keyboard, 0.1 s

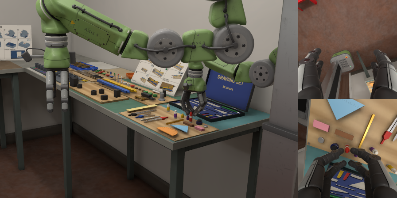R 197 451 1464, 0 100 0, -85 0 53, 15, tips 18 -16 147, 18 15 147, -18 10 145, -18 -10 145. L -243 278 981, 0 100 0, -18 0 98, 126, tips 18 74 147, 18 -74 147, -18 -74 147, -18 74 147. Base. Camera 495, 1 26 96, 100 -3 0

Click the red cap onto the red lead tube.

R> z5 middle 0 1 0 ring 0 -1 0
